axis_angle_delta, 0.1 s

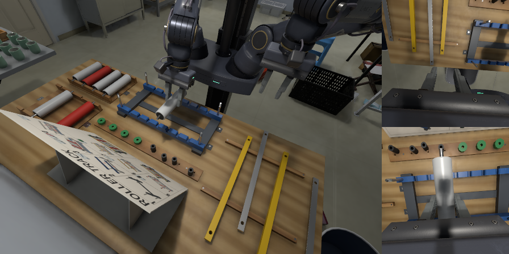R 490 19 944, 20 0 -98, 3 -100 1, 37. L 406 297 1059, 0 0 -100, 2 -100 0, 36. Camera 878 279 1372, -57 -27 -77, -50 86 7

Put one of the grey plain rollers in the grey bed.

right position: -2.1 4.5 -1.8; rotation: 0.89 -0.23 0.39 0.2; gripper: 2.7
left position: 0.0 0.0 0.0
